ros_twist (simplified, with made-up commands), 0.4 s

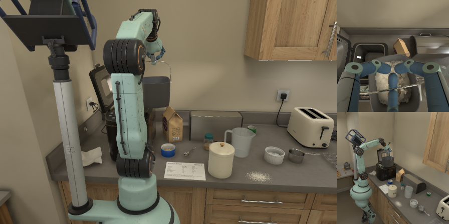R 452 -15 555, 65 0 -76, -38 -87 -32, 10, tips 0 -13 132, 11 6 133, -11 7 133. Base. Camera -643 -170 699, 93 7 -37, 8 -100 -1

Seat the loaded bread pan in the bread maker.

twist: {linear: {x: 0.002, y: 0.000, z: 0.000}, angular: {x: 0.00, y: 0.00, z: 0.00}}
gripper: {position: 0.000}
thumb: {thumb_x: 0.000, thumb_y: 0.000, thumb_z: 0.000}
index: {index_x: 0.000, index_y: 0.000, index_z: 0.000}
middle: {middle_x: 0.000, middle_y: 0.000, middle_z: 0.000}
cmd_vel: {linear: {x: 0.000, y: 0.125}, angular: {z: 0.000}}
